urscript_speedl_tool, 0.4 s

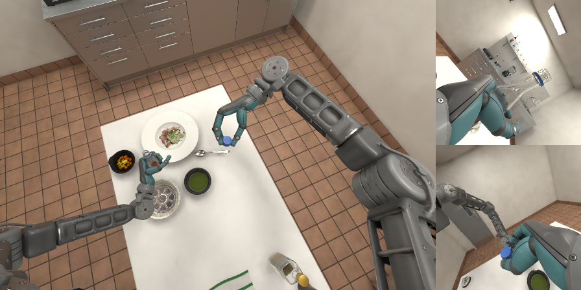R 28 502 206, -12 51 -85, -99 3 16, 16, tips 16 32 124, 22 65 125, 4 60 125, -12 58 122. L -219 715 246, 70 -3 72, 72 -1 -70, 1, tips 14 -13 124, 20 -29 98, 6 -30 89, -9 -30 87. Base. Head 11 69. Camera 980, 0 93 36, 100 0 0

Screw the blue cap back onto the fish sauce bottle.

speedl(in_tool([-0.001, -0.003, 0.001, 0.02, 0.07, 0.02]), a=5) # right
rq_move(253) # right
set_thumb([0.000, 0.000, 0.000]) # right
set_index([0.000, 0.000, 0.000]) # right
set_middle([0.000, 0.000, 0.000]) # right
set_ring([0.000, 0.000, 0.000]) # right
speedl(in_tool([0.019, 0.058, 0.046, -0.37, 0.05, -0.05]), a=5) # left
rq_move(255) # left
set_thumb([0.000, 0.000, 0.000]) # left
set_index([0.000, 0.000, 0.000]) # left
set_middle([0.000, 0.000, 0.000]) # left
set_ring([0.000, 0.000, 0.000]) # left
set_base([0.000, 0.000, 0.000])
set_head([0.00, 0.00])
